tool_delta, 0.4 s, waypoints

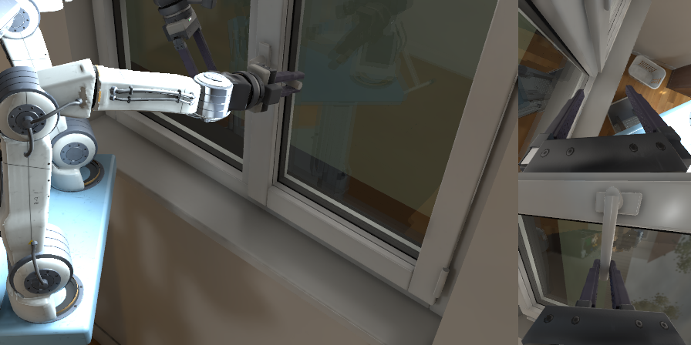R 106 622 1063, 65 27 71, 17 -96 21, 16. L -81 692 1193, 40 90 -16, -23 -7 -97, 80. Camera 2186, 3 63 78, 100 -5 0

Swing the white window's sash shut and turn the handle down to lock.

R501501508501498501484 L500500500
